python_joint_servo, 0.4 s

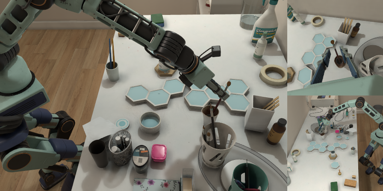R joints 55 43 -1 77 38 31 114, 524 -563 166, 57 -27 -78, -33 -94 9, 40. Torso joints 272. Camera -31 -886 800, 41 55 -73, 76 -65 -6
arm.servo_j([0.962, 0.748, -0.011, 1.339, 0.671, 0.544, 1.983])
arm.gripper.move(0.040)
torso.move(0.272)

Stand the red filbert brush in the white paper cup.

arm.servo_j([0.996, 0.647, 0.008, 1.412, 0.637, 0.572, 1.998])
arm.gripper.move(0.046)
